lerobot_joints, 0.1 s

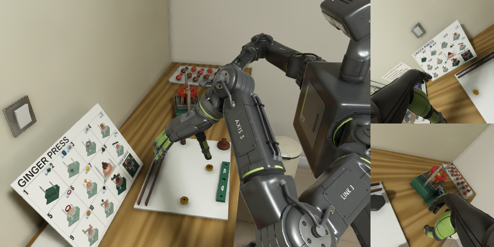R joints 96 67 -101 132 61 -106 127, 380 -329 136, -2 4 -100, 42 -90 -5, 36, tips 15 21 125, 24 72 125, 6 73 125, -10 40 66, -21 39 60. L joints 90 51 -59 121 71 -102 62, 449 195 307, 0 0 -100, -100 0 0, 96, tips 15 12 123, 21 -106 124, 4 -106 125, -13 -107 122, -28 -104 102. Torso joints 441. Base. Camera 385 726 736, 9 -84 -54, -99 -11 -1
{"right_j1.pos": 95.6, "right_j2.pos": 66.9, "right_j3.pos": -101.4, "right_j4.pos": 131.7, "right_j5.pos": 60.6, "right_j6.pos": -105.7, "right_j7.pos": 127.1, "right_grip.pos": 38, "right_thumb_x.pos": 15.3, "right_thumb_y.pos": 21.4, "right_thumb_z.pos": 124.6, "right_index_x.pos": 23.7, "right_index_y.pos": 72.2, "right_index_z.pos": 125.2, "right_middle_x.pos": 5.9, "right_middle_y.pos": 73.2, "right_middle_z.pos": 125.3, "right_ring_x.pos": -9.7, "right_ring_y.pos": 40.5, "right_ring_z.pos": 66.2, "right_little_x.pos": -21.4, "right_little_y.pos": 39.0, "right_little_z.pos": 59.6, "left_j1.pos": 89.6, "left_j2.pos": 51.1, "left_j3.pos": -58.8, "left_j4.pos": 121.1, "left_j5.pos": 70.9, "left_j6.pos": -101.8, "left_j7.pos": 61.8, "left_grip.pos": 100, "left_thumb_x.pos": 15.0, "left_thumb_y.pos": 12.0, "left_thumb_z.pos": 123.1, "left_index_x.pos": 21.1, "left_index_y.pos": -105.6, "left_index_z.pos": 124.2, "left_middle_x.pos": 4.0, "left_middle_y.pos": -106.2, "left_middle_z.pos": 125.3, "left_ring_x.pos": -12.6, "left_ring_y.pos": -106.9, "left_ring_z.pos": 121.5, "left_little_x.pos": -28.2, "left_little_y.pos": -104.4, "left_little_z.pos": 102.2, "t1.pos": 440.7, "forward.pos": 0.0, "left.pos": 0.0, "turn_left.pos": 0.0}

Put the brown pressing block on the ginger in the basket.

{"right_j1.pos": 92.2, "right_j2.pos": 56.5, "right_j3.pos": -104.2, "right_j4.pos": 134.7, "right_j5.pos": 63.4, "right_j6.pos": -110.7, "right_j7.pos": 146.0, "right_grip.pos": 38, "right_thumb_x.pos": 14.3, "right_thumb_y.pos": 21.4, "right_thumb_z.pos": 124.6, "right_index_x.pos": 23.7, "right_index_y.pos": 72.1, "right_index_z.pos": 125.4, "right_middle_x.pos": 5.9, "right_middle_y.pos": 72.2, "right_middle_z.pos": 125.3, "right_ring_x.pos": -9.7, "right_ring_y.pos": 39.5, "right_ring_z.pos": 66.3, "right_little_x.pos": -20.4, "right_little_y.pos": 39.0, "right_little_z.pos": 59.7, "left_j1.pos": 89.6, "left_j2.pos": 51.2, "left_j3.pos": -58.7, "left_j4.pos": 121.1, "left_j5.pos": 70.9, "left_j6.pos": -101.8, "left_j7.pos": 61.8, "left_grip.pos": 100, "left_thumb_x.pos": 15.0, "left_thumb_y.pos": 12.0, "left_thumb_z.pos": 123.1, "left_index_x.pos": 21.1, "left_index_y.pos": -105.6, "left_index_z.pos": 124.2, "left_middle_x.pos": 4.0, "left_middle_y.pos": -106.2, "left_middle_z.pos": 125.3, "left_ring_x.pos": -12.6, "left_ring_y.pos": -106.9, "left_ring_z.pos": 121.5, "left_little_x.pos": -28.2, "left_little_y.pos": -104.3, "left_little_z.pos": 102.2, "t1.pos": 440.9, "forward.pos": 0.0, "left.pos": 0.0, "turn_left.pos": 0.0}
